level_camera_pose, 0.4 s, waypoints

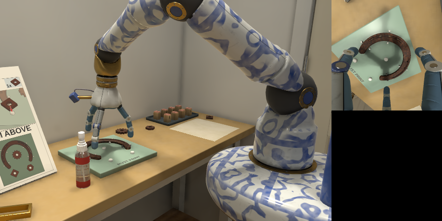R -172 320 893, -6 100 3, 17 -2 99, 140, tips 0 -78 147, 67 39 147, -68 39 147. Base. Camera 383, 1 26 97, 100 -3 0
R457580473494600503517498599140t500500500i500500500m500500500 B500500500

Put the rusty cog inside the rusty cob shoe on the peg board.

R458579480474596511506490599107t500514500i483491500m517490500
